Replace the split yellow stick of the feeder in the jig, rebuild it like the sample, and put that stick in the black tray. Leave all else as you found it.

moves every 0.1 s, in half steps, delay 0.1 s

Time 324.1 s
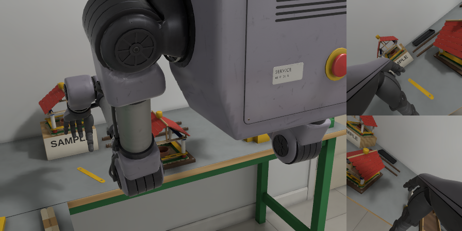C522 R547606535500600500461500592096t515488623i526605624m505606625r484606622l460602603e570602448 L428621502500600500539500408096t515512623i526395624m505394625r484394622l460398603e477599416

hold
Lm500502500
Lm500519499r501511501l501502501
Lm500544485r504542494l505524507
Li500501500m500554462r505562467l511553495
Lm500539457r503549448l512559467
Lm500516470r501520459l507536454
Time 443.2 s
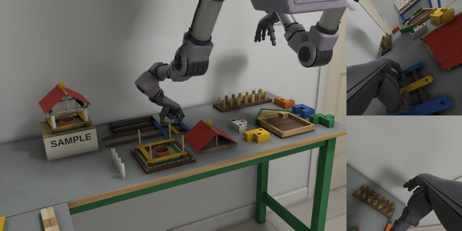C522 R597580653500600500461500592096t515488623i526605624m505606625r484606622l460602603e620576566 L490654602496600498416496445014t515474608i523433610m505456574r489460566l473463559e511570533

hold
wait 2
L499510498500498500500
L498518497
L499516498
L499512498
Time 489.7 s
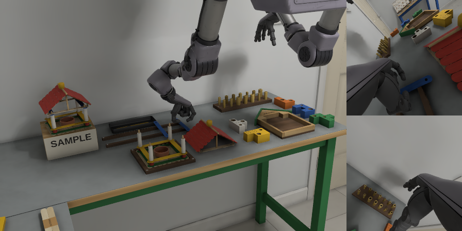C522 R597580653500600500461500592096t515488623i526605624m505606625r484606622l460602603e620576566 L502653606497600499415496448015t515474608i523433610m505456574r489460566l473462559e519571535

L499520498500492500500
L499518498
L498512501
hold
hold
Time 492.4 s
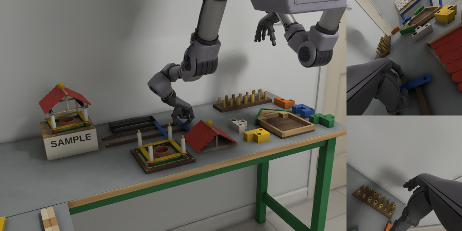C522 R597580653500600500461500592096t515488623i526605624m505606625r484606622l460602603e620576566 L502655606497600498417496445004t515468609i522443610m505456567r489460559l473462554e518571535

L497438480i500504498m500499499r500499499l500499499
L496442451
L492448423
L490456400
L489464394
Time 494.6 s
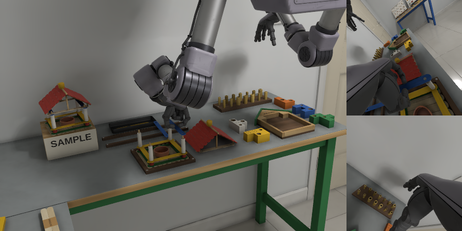C522 R597580653500600500461500592096t515488623i526605624m505606625r484606622l460602603e620576566 L496633547497600498417496444004t515468609i522443610m505455565r488458558l472460552e507570464

L501510502
L500514500
L500516500
L500514500
L500510500
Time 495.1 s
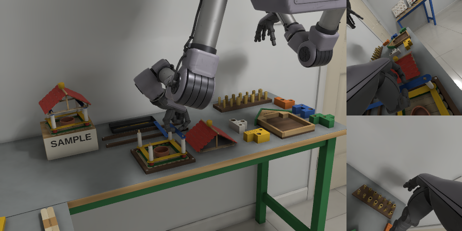C522 R597580653500600500461500592096t515488623i526605624m505606625r484606622l460602603e620576566 L496637547497600497418496443004t515468609i522443610m505455565r488458558l472460552e509571466

L500506500
hold
hold
Lt501497498i500503498
Lt500499499i500501499
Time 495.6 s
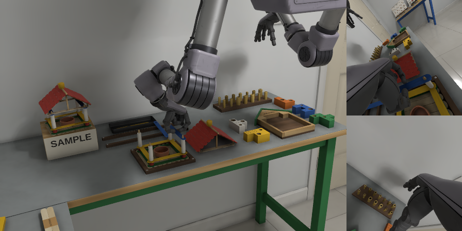C522 R597580653500600500461500592096t515488623i526605624m505606625r484606622l460602603e620576566 L496638547497600497418496443004t515468609i522443610m505455565r488458558l472460552e510571466

Lt500501500i500499500
hold
Lt500501500i500498500
Lt500503500i500495500m500501503r500501503l500501502
Lt501506500i501492500m500501506r500501505l500501504
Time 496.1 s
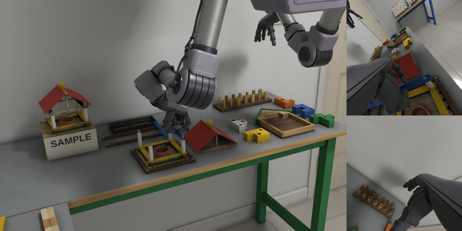C522 R597580653500600500461500592096t515488623i526605624m505606625r484606622l460602603e620576566 L496638547497600497418496443006t515470609i522441609m505455565r488458558l472461552e510571466

Lm500501507r500501506l500501505
Lt500502500m500500505r500501505l500501504
Lm500500503l500501503
L500498500m500500502
L498486501r500500501
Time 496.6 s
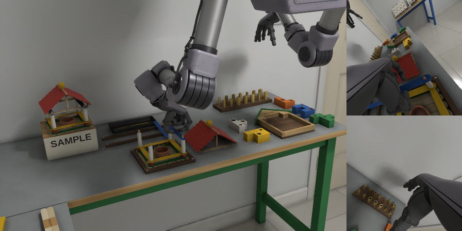C522 R597580653500600500461500592096t515488623i526605624m505606625r484606622l460602603e620576566 L496638547497600497418496443014t515474609i523434609m505457573r489460565l473462559e510571466

L498472504
L493470519
L486478539
L480488566500502500500
L473498582
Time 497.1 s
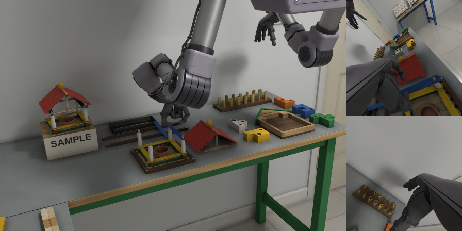C522 R597580653500600500461500592096t515488623i526605624m505606625r484606622l460602603e620576566 L493632555497600497417496444014t515474609i523434609m505457574r489460566l473463559e507573473

L471506593500502500500
L469512594501502502500
L469520594501504502500
L470528592
L473538585501502502500
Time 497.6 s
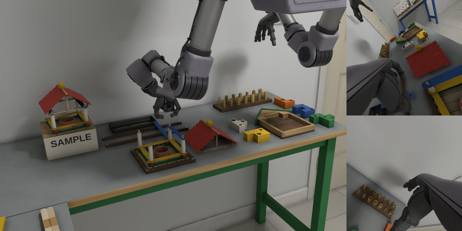C522 R597580653500600500461500592096t515488623i526605624m505606625r484606622l460602603e620576566 L486636578497600497416496446014t515474609i523434609m505457574r489460566l473463559e507577498

L476548579
L479558562
L483564545501500502500
L493554523
L497540507501500502500
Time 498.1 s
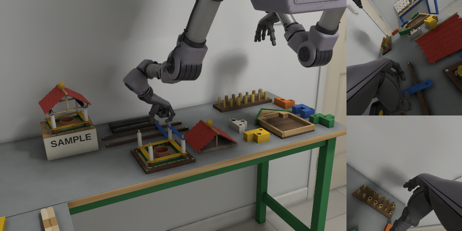C522 R597580653500600500461500592096t515488623i526605624m505606625r484606622l460602603e620576566 L480651595497600498416496447014t515474609i523434609m505457574r489460566l473463559e504570528

L501520497
hold
L500502500
hold
hold
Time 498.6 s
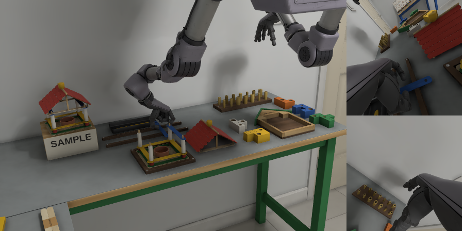C522 R597580653500600500461500592096t515488623i526605624m505606625r484606622l460602603e620576566 L480654595496600498415496447014t515474609i523434609m505457574r489460566l473463559e504569530

hold
hold
L501508502500504500500
L501518502502506499500
L501516502
L500510500500502500500
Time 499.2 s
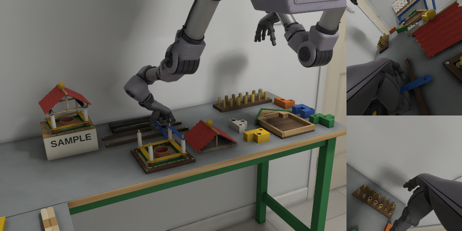C522 R597580653500600500461500592096t515488623i526605624m505606625r484606622l460602603e620576566 L480656595497600499414497449014t515474609i523434609m505457574r489460566l473463559e503568532

hold
hold
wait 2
Lt500496500i500503500
Lt500495500i499505500
hold
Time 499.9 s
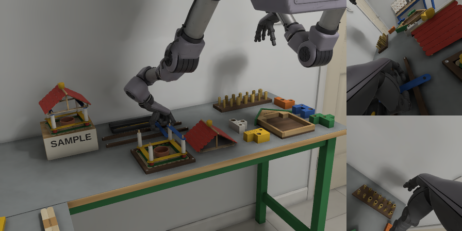C522 R597580653500600500461500592096t515488623i526605624m505606625r484606622l460602603e620576566 L480657595497600499414496449013t515473609i523434609m505457574r489460566l473463559e503567534

Li499505500
Lt500498500i499505500
Lt500498500i499505500
Lt500501499i500501499
L500502500t501498498i500503498m500500498r500500498l500500499
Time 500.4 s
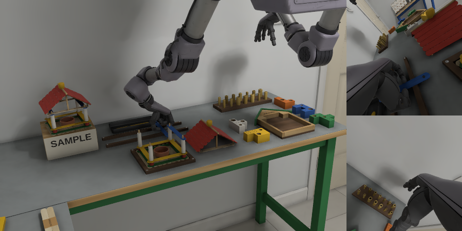C522 R597580653500600500461500592096t515488623i526605624m505606625r484606622l460602603e620576566 L480657595497600499414496449005t515469609i522442610m505457574r489460566l473463559e503567534

Lt501497498m500500497r500500497l500500497
Lt501495499i500504499m500500497r500500497
Lm500500497r500500497l500500498
Lm500500497r500500497l500500498
Lt500496499i500504498m500500497r500500497l500500498
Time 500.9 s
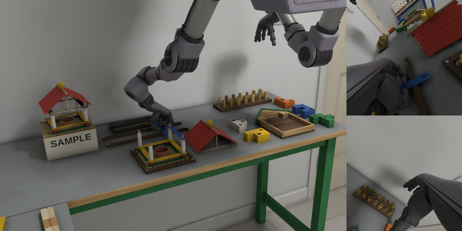C522 R597580653500600500461500592096t515488623i526605624m505606625r484606622l460602603e620576566 L480657595497600499414496449004t516469608i522442610m505457570r489460562l473463556e503567534

L500492500m500500497r500500497l500500498
L500474500
L499454494m500499498r500499498l500499499
L496434486
L494422471
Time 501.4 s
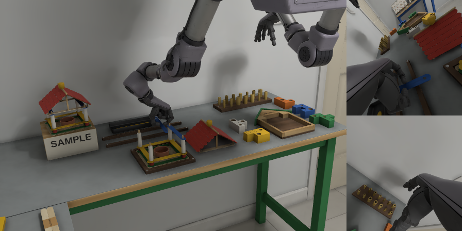C522 R597580653500600500461500592096t515488623i526605624m505606625r484606622l460602603e620576566 L480647594496600499414496449004t515468608i522443609m505456566r488459558l473462553e504571526

L491424454t501496499m500500499r500499500l500499499
L488434435
L484446421497500499500
L482458410496500498500
L480470407
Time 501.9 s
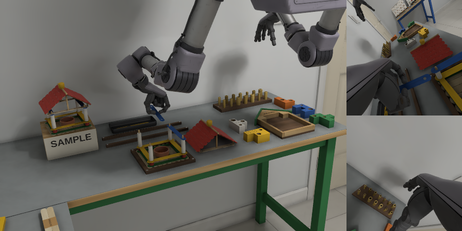C522 R597580653500600500461500592096t515488623i526605624m505606625r484606622l460602603e620576566 L477632579496600498414495449003t515468609i522443609m505456565r488458558l472461552e501574507

L479478400
L479488400496500498500
L480496399
L480504402
L482510406499498498500
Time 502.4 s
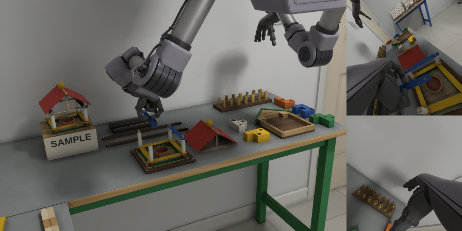C522 R597580653500600500461500592096t515488623i526605624m505606625r484606622l460602603e620576566 L472628552497600496414495449003t515468609i522443609m505456565r488458558l472461552e488566478

L482516414
L485520434499500498500
L492524460
L497520483
L499510494
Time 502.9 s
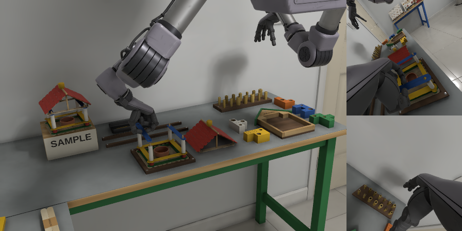C522 R597580653500600500461500592096t515488623i526605624m505606625r484606622l460602603e620576566 L468633535498600495414496449003t515468609i522443609m505456565r488458558l472461552e481553462

hold
hold
hold
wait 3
L503500501496500498500
L504500502493498497500
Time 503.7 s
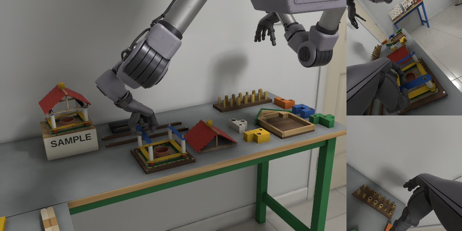C522 R597580653500600500461500592096t515488623i526605624m505606625r484606622l460602603e620576566 L468633535498600495414496449003t515468609i522443609m505456565r488458558l472461552e481553461

L504500502492498498500
L503500501492498498500
L501500502
hold
hold
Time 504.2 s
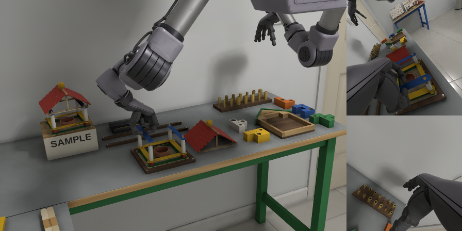C522 R597580653500600500461500592096t515488623i526605624m505606625r484606622l460602603e620576566 L469633535500599489415494448003t515468609i522443609m505456565r488458558l472461552e482556464

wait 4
L500504500
L500510500
L500514500
L500514500
L498514501
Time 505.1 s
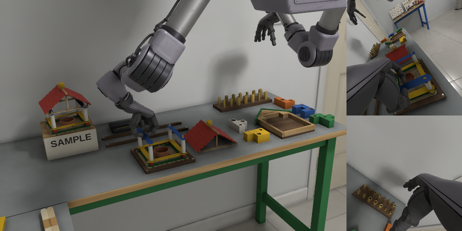C522 R597580653500600500461500592096t515488623i526605624m505606625r484606622l460602603e620576566 L469635535500599489415495448003t515468609i522443609m505456565r488458558l472461552e483557465

L498514501
L500512500
hold
L500502500
hold
hold
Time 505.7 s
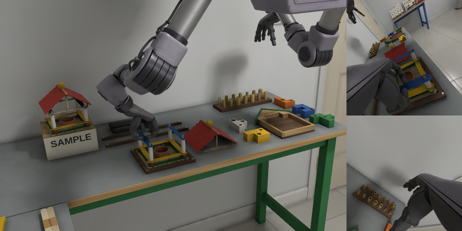C522 R597580653500600500461500592096t515488623i526605624m505606625r484606622l460602603e620576566 L469638535500599489415494448003t515468609i522443609m505456565r488458558l472461552e485559467

Lt501496498i500502500
Lt501497498
Lt500499500i500501500
Lt500501500i500500499
hold
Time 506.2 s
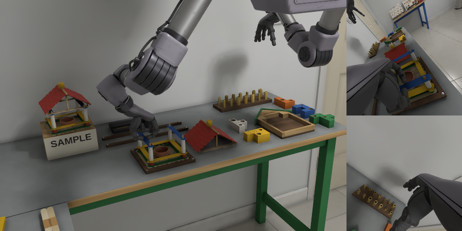C522 R597580653500600500461500592096t515488623i526605624m505606625r484606622l460602603e620576566 L469638535500599489415495448003t515468608i522443610m505456565r488458558l472461552e485559467

Lt500502500i500499499
Lt500502500i500498500
Lt500504500i500496500
Lt500506500i501492500m500501504r500501503l500501503
Lt500508501i501490500m500500506r500501505l500501505
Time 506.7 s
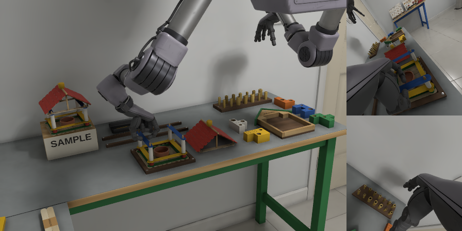C522 R597580653500600500461500592096t515488623i526605624m505606625r484606622l460602603e620576566 L469638535500599489415494448009t515471608i522440609m505456565r488458558l473461552e485559467

Lt500509502i501490501m500500506r500501506l500501505
Lt500505500m500500505r500501505l500501504
hold
L500498500m500500502
L503484501i500499500r500500501
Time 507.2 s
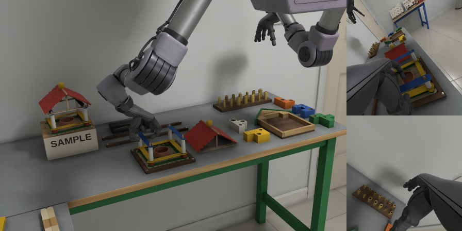C522 R597580653500600500461500592096t515488623i526605624m505606625r484606622l460602603e620576566 L469638535500599489415494448023t515480609i523428610m505457573r489460565l473463559e485559467

L507470503m500500501
L523468514503502501500
L547474530504504500500
L573482542503506498500
L590488550503508498500
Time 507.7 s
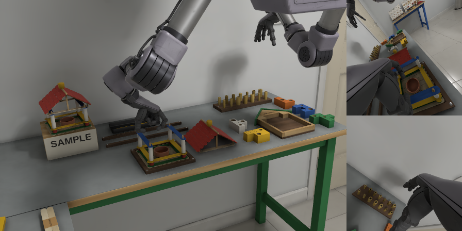C522 R597580653500600500461500592096t515488623i526605624m505606625r484606622l460602603e620576566 L476631539500600491414495450023t515480609i523427610m505457574r489460566l473463559e485558464

L596492556504510500500
L597494558504510500500
L594496557504508500500
L593498555504508500500
L593502555504510500500
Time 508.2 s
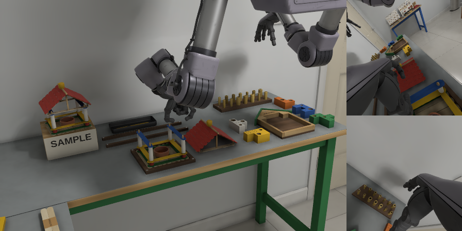C522 R597580653500600500461500592096t515488623i526605624m505606625r484606622l460602603e620576566 L502630554500600495410498457023t515480609i523427610m505457574r489460566l473463559e510574476

L593506555504510500500
L588510551504508500500
L580514547504506500500
L555520532502504499500
L531522521502504499500
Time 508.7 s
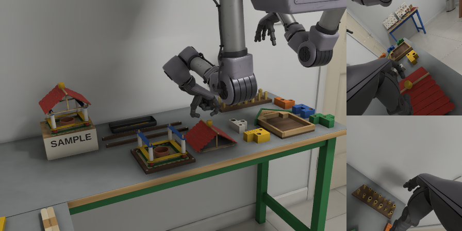C522 R598580653500600500461500592096t515488623i526605624m505606625r484606622l460602603e620576566 L525632568500600500407500463023t515480609i523427610m505457574r489460566l473463559e541580494

L511514507
hold
hold
hold
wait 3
L500518500t501496500i500504500
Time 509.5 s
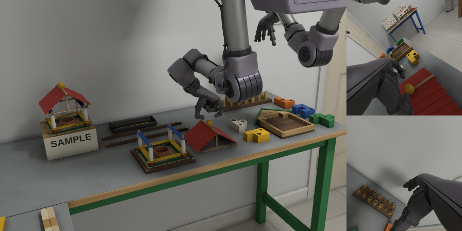C522 R597580653500600500461500592096t515488623i526605624m505606625r484606622l460602603e620576566 L527635570500600500406500465023t515480609i523427610m505457574r489460566l473463559e545580498

L503534501499498503500t500494500i499505500
L503532501t500495500i499505500
L503520501i500505500
Li499505500
L499502498t500499500i499505500
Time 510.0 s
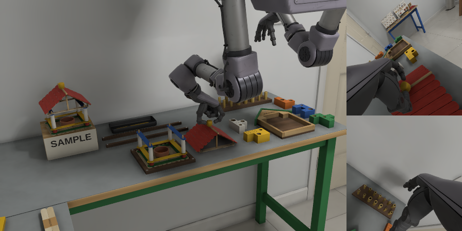C522 R598580653500600500461500592096t515488623i526605624m505606625r484606622l460602603e620576566 L528641570499600500407499464015t515474609i523433610m505457574r489460566l473463559e545580498

Lt500498500i499505500
Lt500497500i499505500
Lt500496500i499505500
Lt500499499i500502499
Lt501497498i500504497m500500498r500500499l500500499
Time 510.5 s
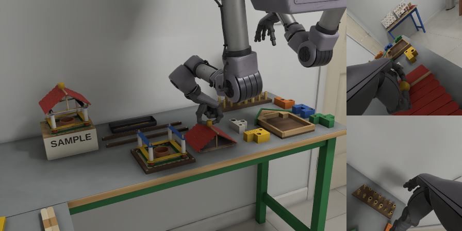C522 R597580653500600500461500592096t515488623i526605624m505606625r484606622l460602603e620576566 L528641570499600500407499464009t515472609i522440611m505457574r489460566l473463559e545580498

Lt501494497i500506496m500500497r500500497l500500497
Lt501493497m500500497
Lt501491497i499508496m500500497r500500497l500500497
Lm500500497r500500497l500500498
Lm500500497l500500498
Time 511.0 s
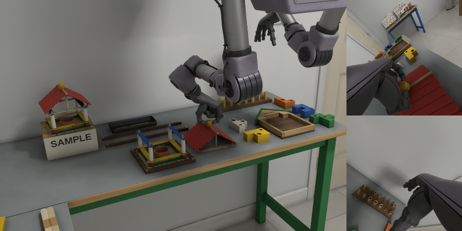C522 R597580653500600500461500592096t515488623i526605624m505606625r484606622l460602603e620576566 L528641570499600500407499464008t515472608i522441609m505456571r489460563l473463556e545580498

L500496500m500500497r500500497l500499498
L500482500
L499462498m500500497r500499497l500499498
L492436495
L482418490m500500497r500499498l500499498
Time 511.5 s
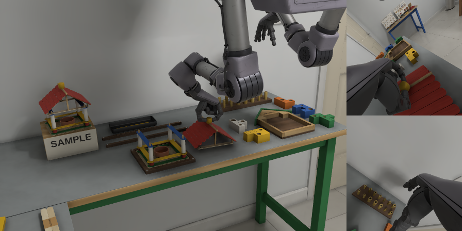C522 R597580653500600500461500592096t515488623i526605624m505606625r484606622l460602603e620576566 L527637570499600500407499464008t515471608i522441610m505456566r489460558l473462553e546579497

L465412482
L450418472499498498500
L435432463t502492498m500499499r500499499l500499500
L425446455500498500500
L416462448500496500500
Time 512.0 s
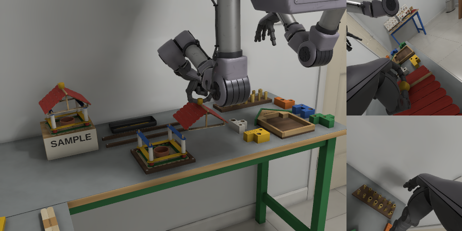C522 R598580653500600500461500592096t515488623i526605624m505606625r484606622l460602603e620576566 L517615564499600500407499463008t515471608i522441610m505456563r488458556l472461551e532580489

L414474448
L411486447501496497500
L411498447501496497500
L416510448
L425520455500498500500
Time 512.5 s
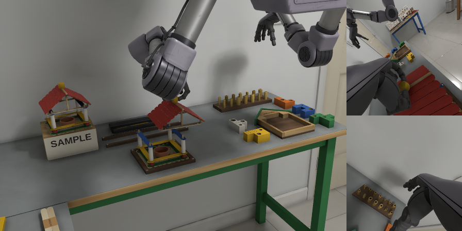C522 R597580653500600500461500592096t515488623i526605624m505606625r484606622l460602603e620576566 L494609549500600500408500460008t515471608i522441610m505455563r488458556l472460551e488560464

L450526472
L472526485500498500500
L490516495
hold
hold
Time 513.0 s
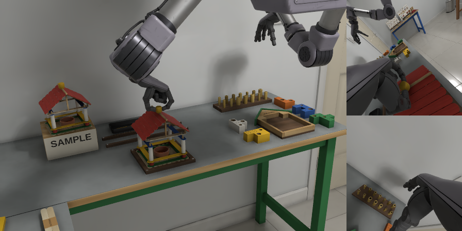C522 R598580653500600500461500592096t515488623i526605624m505606625r484606622l460602603e620576566 L482615542500600500409500459008t515471608i522441610m505455563r488458556l472460551e477547459

L500500500
hold
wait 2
L500502500501498497500
L501504502
hold
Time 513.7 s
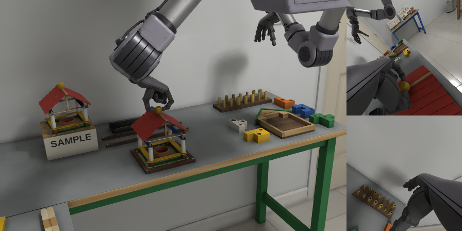C522 R597580653500600500461500592096t515488623i526605624m505606625r484606622l460602603e620576566 L482615542501600500409501458008t515471608i522441610m505455563r488458556l472460551e477548459

L501502502
L500506500
L500512500
L500514500
L500512500
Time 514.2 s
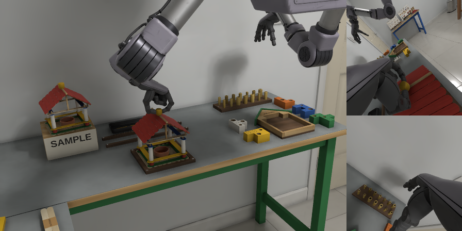C522 R597580653500600500461500592096t515488623i526605624m505606625r484606622l460602603e620576566 L482617542501600500409501458008t515471608i522441610m505455563r488458556l472460551e478550460

L500508500
L500506500
hold
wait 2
L500500500t501496499i500505498
Lt499500500i500501500
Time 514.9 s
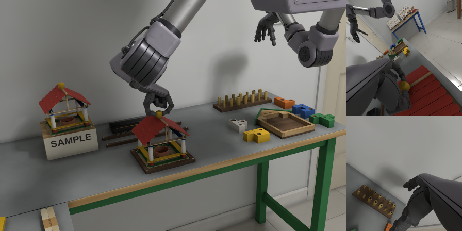C522 R597580653500600500461500592096t515488623i526605624m505606625r484606622l460602603e620576566 L482619542501600500409501458008t515471608i522441610m505455563r488458556l472460551e480552460

Lt500501500i500499500
hold
Lt500501500i500499500
Lt500501500i500499500
Lt500505499i500495499m500500501
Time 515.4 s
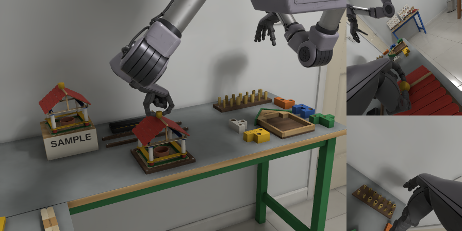C522 R597580653500600500461500592096t515488623i526605624m505606625r484606622l460602603e620576566 L482619542501600500409501458011t515473609i522439610m505455563r488458556l472460551e480552460

Lt501507499i501490499m500501505r500502505l500501504
Lt501508500i501488500m500502507r500503506
Lt500509503i501489500m500501507r500501507l500501505
Lt500509507i501490505m500500506r500500505l500501504
Lt500507506i501493505m500499504r500500504l500501504
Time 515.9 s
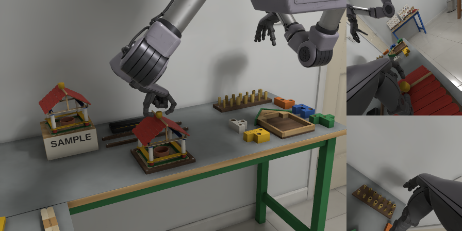C522 R597580653500600500461500592096t515488623i526605624m505606625r484606622l460602603e620576566 L482619542501600500409501458026t515483609i523426610m505457569r489460562l473461555e480552460

Lt500503503
Lm500500501
L500492500t500499499m500500501
L500476500
L503460505
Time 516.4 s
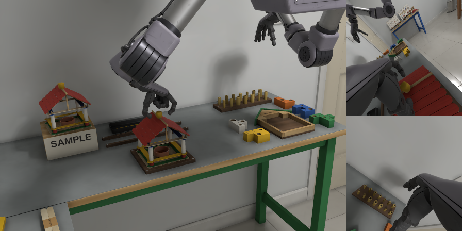C522 R598580653500600500461500592096t515488623i526605624m505606625r484606622l460602603e620576566 L482618543501600500409501458036t515489614i524419615m505456574r489460566l473462559e480551460

L511450514
L524448532
L536454551
L547458560
L547462560
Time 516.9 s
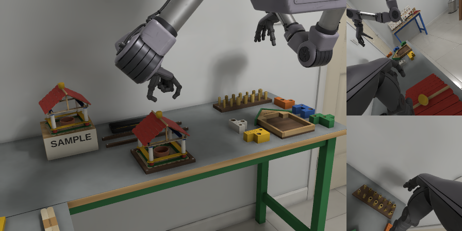C522 R597580653500600500461500592096t515488623i526605624m505606625r484606622l460602603e620576566 L488605551501600500409501458036t515488614i524419615m505456574r489460566l473462559e477551463

L537470548
L524480535
L513490518
L506496506
L501498502
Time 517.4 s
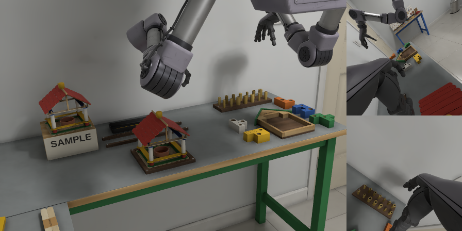C522 R597580653500600500461500592096t515488623i526605624m505606625r484606622l460602603e620576566 L496599560501600500409501458036t515488614i524419615m505456574r489460566l473462559e489566476

L500500500
hold
hold
hold
hold
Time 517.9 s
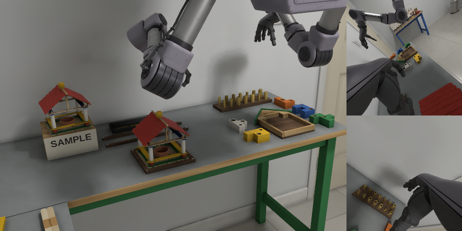C522 R597580653500600500461500592096t515488623i526605624m505606625r484606622l460602603e620576566 L496599560501600500409501458036t515488614i524419615m505456574r489460566l473462559e490566476

hold
hold
hold
